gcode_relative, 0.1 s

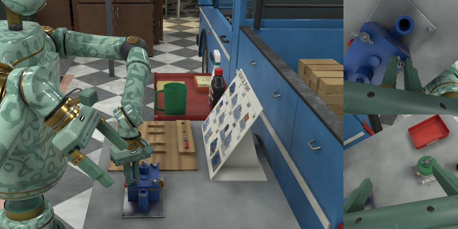R 352 -431 345, 68 -2 -73, -15 -98 -12, 110. L 360 -70 70, 2 -1 -100, -89 -46 -2, 13. Base. Camera 438 -1152 763, 3 91 -40, 100 -3 1

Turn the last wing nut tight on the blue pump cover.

T2 G91 G1 X0.0 Y0.0 Z0.0 A0.2 B0.2 C-12.0 S0.0
